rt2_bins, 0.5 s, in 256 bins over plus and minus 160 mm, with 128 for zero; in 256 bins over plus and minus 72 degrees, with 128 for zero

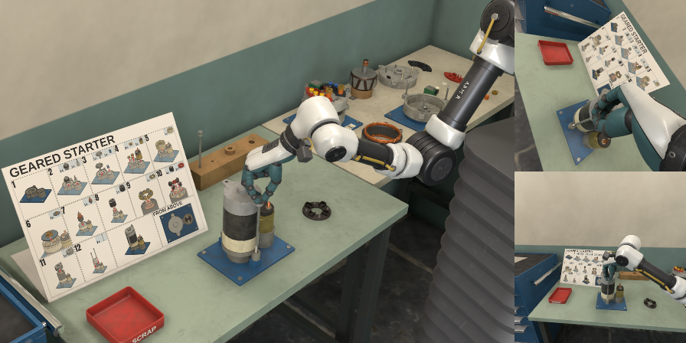R 522 -302 205, 0 1 -100, 80 -60 -1, 0, tips 14 40 123, 25 54 125, 6 55 125, -10 40 58, -22 41 52. Base. Camera 1197 760 1107, -44 -71 -56, -86 50 5

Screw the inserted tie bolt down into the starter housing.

0 130 129 128 128 128 39 255 128 128 128 128 128 128 128 128 128 128 129 128 128 128 128 128 128 128
